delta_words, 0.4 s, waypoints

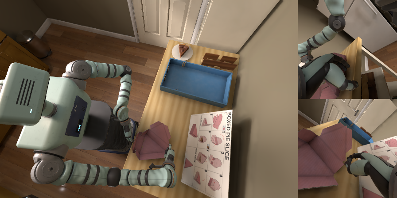R 51 897 -26, -13 99 4, 52 3 86, 0, tips 28 66 79, 24 92 102, 5 34 54. L -178 943 78, 18 95 -24, -24 28 93, 43, tips 13 -12 105, 18 -67 105, 3 -67 105. Base. Camera 971, -6 94 34, 100 6 0

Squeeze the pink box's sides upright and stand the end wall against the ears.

R right 24 down 12 away 3 tipleft 1t500501500i500500500m500500501 L left 7 near 1 tipnear 4 ccw 15 tipleft 4 open 4t500502500i500498500m500498500 B500500500
